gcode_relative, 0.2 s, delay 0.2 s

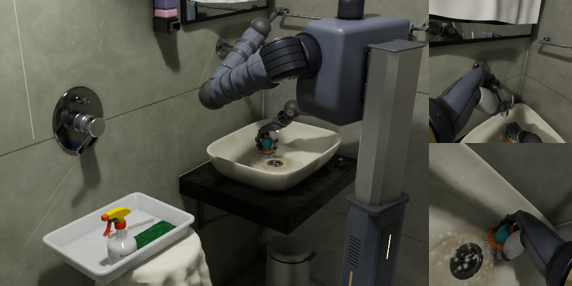R 596 -203 775, 0 0 -100, 96 28 0, 50, tips 13 14 124, 21 79 125, 4 79 125, -13 73 122, -27 75 109. L 573 -138 1213, 22 -64 -74, -97 -3 -26, 20, tips 15 -23 124, 16 -72 126, 6 -43 74, -10 -40 66, -22 -39 59. Base. Camera -911 1148 1622, 75 -54 -38, -58 -81 0

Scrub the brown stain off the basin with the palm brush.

T1 G91 G1 X-12.7 Y27.3 Z-0.9 A0.0 B0.0 C0.0 S35.6
T2 G91 G1 X0.0 Y0.0 Z0.0 A0.0 B0.0 C0.0 S19.2
